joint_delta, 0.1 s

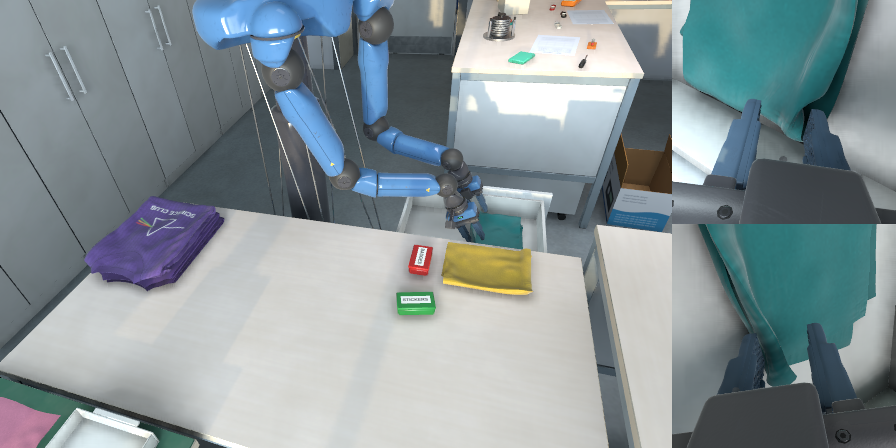R joints -37 17 69 -10 -57 -70, 545 98 717, 47 18 -87, 81 30 50, 36. L joints -2 -8 98 -12 -63 -65, 490 245 717, 46 18 -87, -81 -31 -49, 36. Torso joints 646. Base. Camera 940 -1015 1713, -52 58 -63, 78 62 -8

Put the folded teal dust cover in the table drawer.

R498491514499495502500 L496492508498499504500 B500500500
